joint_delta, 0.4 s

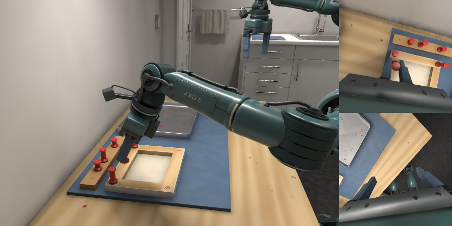R joints 141 -3 -126 52 -29 99 -137, 476 -2 264, 0 0 -100, 0 -100 0, 110. L joints 27 104 -19 88 89 -78 34, 395 639 110, 33 27 -91, 64 -77 0, 19. Torso joints 253. Base. Camera -145 966 457, 70 -61 -36, -66 -75 0

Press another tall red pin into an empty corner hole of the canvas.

R500500500501500499500500 L673665266716573590573482 B500500500
